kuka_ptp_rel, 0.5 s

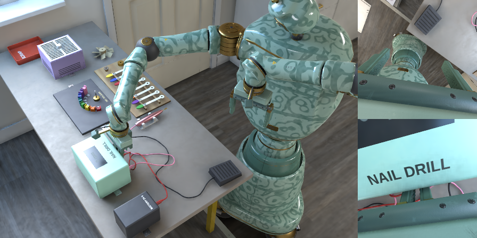R joints 98 56 -103 76 112 -84 68, 575 -433 51, 10 -5 -99, -39 -92 1, 10. L joints 140 6 -102 107 152 -88 118, 347 -37 266, 0 0 -100, 0 -100 0, 110. Torso joints 269. Base. Camera 1240 245 1188, -59 -37 -72, -52 85 0

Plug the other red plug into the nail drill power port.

R: PTP_REL {A1 -1.15, A2 -2.06, A3 0.86, A4 -4.86, A5 -0.29, A6 1.30, A7 -3.15}
R: GRIP(0.4)
L: PTP_REL {A1 -0.38, A2 -0.35, A3 -0.20, A4 -0.86, A5 0.08, A6 -0.30, A7 -0.39}
SET_base({forward -0.8, left 0.4, turn_left -0.08})
